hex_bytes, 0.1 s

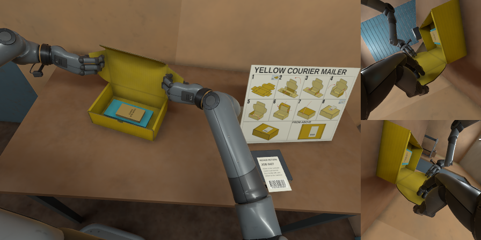R 39 481 514, -14 31 94, -99 1 -15, 29, tips 16 21 124, 25 65 125, 6 67 125, -14 68 121. L -252 481 596, 60 30 74, -77 -1 64, 30, tips 17 -20 124, 25 -66 125, 6 -67 125, -15 -70 121. Base. Camera 654, 9 80 60, 99 -11 0

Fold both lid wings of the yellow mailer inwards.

81581E7DC8D381885EDC68008008007FE7E98018007ED8008018438018087DC7D77288257BBB5B8008008007FE810800800800800800800800800800800
